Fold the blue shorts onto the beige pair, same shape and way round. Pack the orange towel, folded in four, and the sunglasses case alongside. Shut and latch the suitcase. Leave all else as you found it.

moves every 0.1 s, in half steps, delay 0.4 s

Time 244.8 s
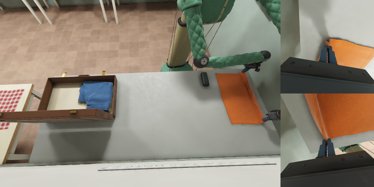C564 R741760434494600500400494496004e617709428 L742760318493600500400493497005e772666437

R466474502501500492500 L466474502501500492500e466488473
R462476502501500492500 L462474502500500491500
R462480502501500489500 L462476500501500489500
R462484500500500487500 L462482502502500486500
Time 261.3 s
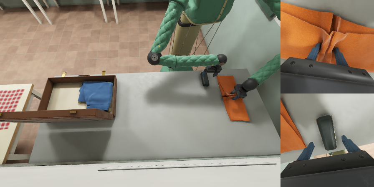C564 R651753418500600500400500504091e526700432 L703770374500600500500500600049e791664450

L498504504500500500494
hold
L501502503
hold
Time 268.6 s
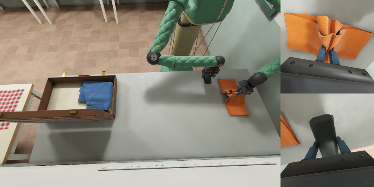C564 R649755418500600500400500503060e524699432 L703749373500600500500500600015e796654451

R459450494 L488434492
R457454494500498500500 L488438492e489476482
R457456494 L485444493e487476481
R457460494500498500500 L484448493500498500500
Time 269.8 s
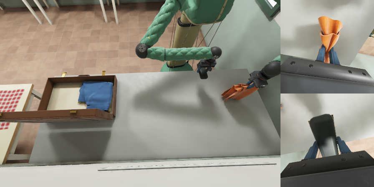C564 R625727414500600500400500497060e499679436 L693712368500600500496500600015e792639443

R447474491 L461468484500496500500
R449476492502498501500 L463470485
R449478492502496501500 L461474484
R451478493 L461478484497496501500
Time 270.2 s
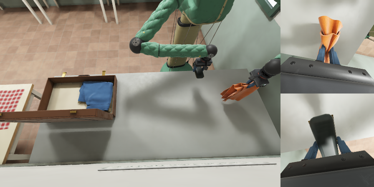C564 R613721411500600500400500495060e489670442 L685703364500600500495500600015e786635438

R451478491 L459478484
R451480493499498502500 L457478483500496500500
R448482494499496502500 L455478484500496500500e449494468
R449482492 L453478483e443492465
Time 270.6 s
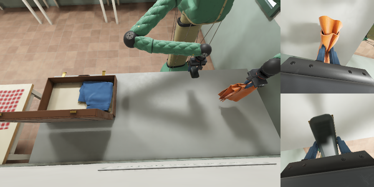C564 R601716409500600501400500492060e480663448 L676698360500600500493500600015e779633432

R449480492500498500500 L452478480500496500500e442494467
R449480492500496500500 L450482479500496500500
R449482492 L449482481
R448484494500498500500 L447482480499496502500
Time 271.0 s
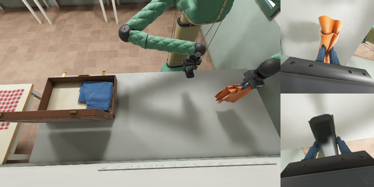C564 R589713406499600500400499490060e472655456 L665694356500600500490500600015e770631426

R448484494 L446484478
R448486494500498500500 L444486479498496499500
R448488494500496500500 L442486478498496499500e424494470
R448488494 L440486477
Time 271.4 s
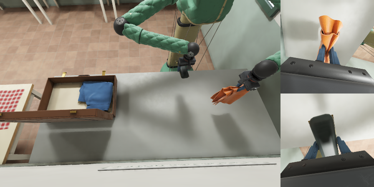C564 R577710404500600501401500488060e465648464 L654690351500600500489500599015e759630421

R449490492497498501500 L443488476499496502500
R452492494497498501500 L446490478
R458492496500498500500 L450492479
R469492497500498500500 L460494486498498499500
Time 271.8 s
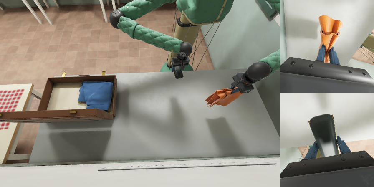C564 R565707402500600501401500486060e460641473 L641688345500600500486500599015e745628415

R481494498 L475496493
R493496501 L490496498
hold
L503496503500498500500
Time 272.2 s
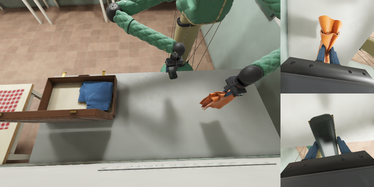C564 R555706401500600500401500484060e456635479 L629687340500600500485500599015e734629412

L503496503
hold
hold
hold
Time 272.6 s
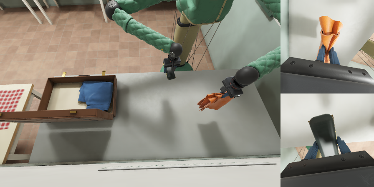C564 R553706400500600500401500484060e456635480 L626687339500600499485501599015e732629411

R503496503 L504496502
hold
hold
hold
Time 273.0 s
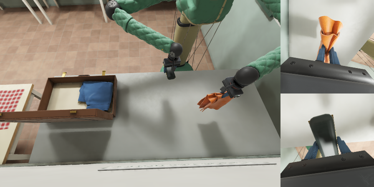C564 R553706400500600500401500484060e456635480 L626687339500600500484500599015e732629411

hold
hold
hold
L503496503
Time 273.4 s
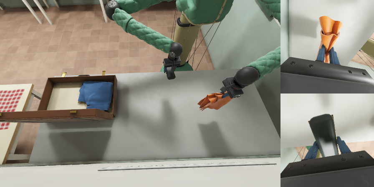C564 R553706400500600500401500484060e456635480 L626687339500600500484500599015e732629411

hold
hold
hold
hold
